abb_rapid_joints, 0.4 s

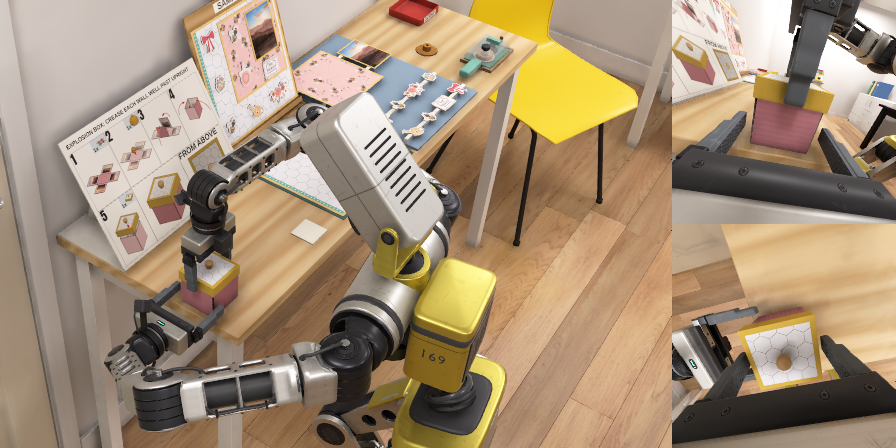R joints 103 13 -93 89 -77 90 -95, 426 6 883, 0 0 -100, -16 -99 0, 98. L joints 87 41 -123 85 -157 -62 -131, 433 46 831, -16 -99 0, -99 16 0, 100. Torso joints 266. Base. Camera -284 1237 2270, 26 -70 -66, -91 -40 7
T_ROB_R: MoveAbsJ [103.2,12.8,-92.9,89.1,-77.2,90.4,-94.6], vmax, fine, tool0;
T_ROB_R: g_MoveTo 97.6;
T_ROB_L: MoveAbsJ [87.2,40.7,-123.4,85.2,-156.6,-61.8,-130.8], vmax, fine, tool0;
T_ROB_L: g_MoveTo 100.2;
Set_torso [266.1];
Set_base [0.0,0.0,0.0];

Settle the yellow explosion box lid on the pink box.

T_ROB_R: MoveAbsJ [104.9,12.6,-91.5,88.1,-75.6,92.4,-95.0], vmax, fine, tool0;
T_ROB_L: MoveAbsJ [87.7,42.5,-124.0,83.9,-157.7,-64.8,-129.9], vmax, fine, tool0;
T_ROB_L: g_MoveTo 104.2;
